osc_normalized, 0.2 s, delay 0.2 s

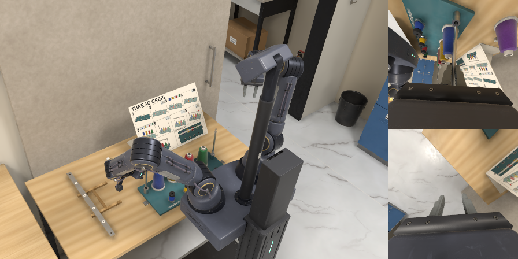R 388 -410 281, 0 0 -100, 64 77 0, 43. L 331 280 182, 21 -77 -60, 97 26 0, 9. Base. Camera -703 925 1436, 57 -51 -64, -62 -78 7

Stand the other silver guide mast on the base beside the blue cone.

[0.000, 0.000, 0.000, 0.000, 0.000, 0.000, 0.23, 0.002, 0.002, -0.026, -0.004, 0.002, 0.001, 1.00, 0.000, 0.000, 0.000]
